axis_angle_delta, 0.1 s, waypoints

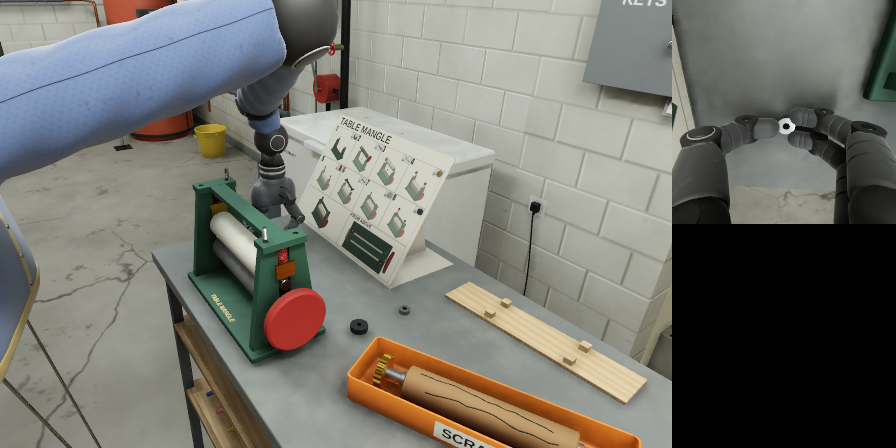R 641 287 2, 0 0 -100, -96 -29 0, 10, tips 0 -17 156, 15 15 158, -15 16 159. Camera 447 -744 581, 29 84 -45, 95 -31 2

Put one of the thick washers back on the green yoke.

position: 0.0 0.0 -0.1; rotation: 0.56 -0.19 -0.81 0.7; gripper: 0.0; thumb: 0.0 0.3 0.0; index: 0.0 -0.5 -0.1; middle: 0.0 -0.4 -0.1
